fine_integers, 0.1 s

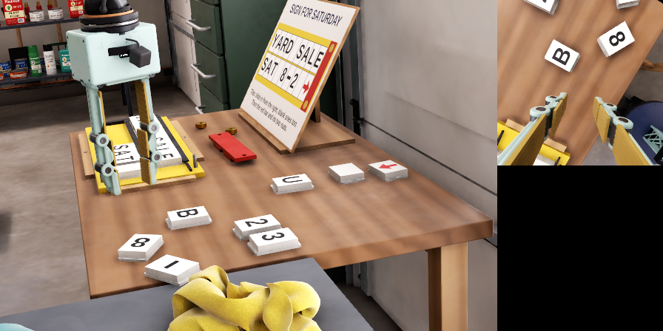R 664 -128 77, 0 2 -100, -94 -34 0, 52. Camera 587 -1341 456, 21 93 -30, 96 -25 -9
66403,-12841,7747,-25619,17935,219,5175

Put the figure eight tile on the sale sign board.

66121,-18970,7676,-22047,22432,65,5176
